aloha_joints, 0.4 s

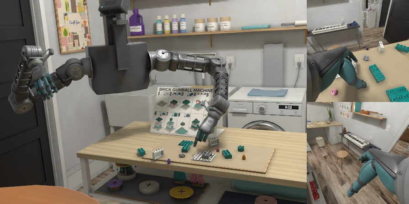R joints -12 60 52 135 83 -94 48, 380 -382 393, 11 41 -91, 97 -26 0, 96, tips 15 -12 123, 21 106 124, 4 106 125, -13 107 122. L joints 52 78 -82 106 118 -38 -29, 419 280 67, -30 -32 -90, -76 65 2, 50, tips 15 -2 124, 15 -92 126, 6 -43 74, -10 -40 66. Torso joints 438. Base. Camera 1935 -416 645, -93 29 -21, 31 95 -7
[0.913, 1.355, -1.423, 1.851, 2.052, -0.670, -0.502, 0.52, 0.015, -0.002, 0.124, 0.015, -0.092, 0.126, 0.006, -0.043, 0.074, -0.010, -0.040, 0.066, -0.214, 1.050, 0.901, 2.363, 1.442, -1.632, 0.842, 1.00, 0.015, -0.012, 0.123, 0.021, 0.106, 0.124, 0.004, 0.106, 0.125, -0.013, 0.107, 0.122, 0.438, 0.000, 0.000, 0.000]

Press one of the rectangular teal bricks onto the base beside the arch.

[0.825, 1.392, -1.432, 1.914, 2.162, -0.579, -0.552, 0.53, 0.016, -0.002, 0.124, 0.015, -0.092, 0.126, 0.006, -0.043, 0.074, -0.010, -0.041, 0.065, -0.214, 1.050, 0.900, 2.363, 1.441, -1.632, 0.841, 1.00, 0.015, -0.012, 0.123, 0.021, 0.106, 0.124, 0.004, 0.106, 0.125, -0.013, 0.107, 0.122, 0.438, 0.000, 0.000, 0.000]
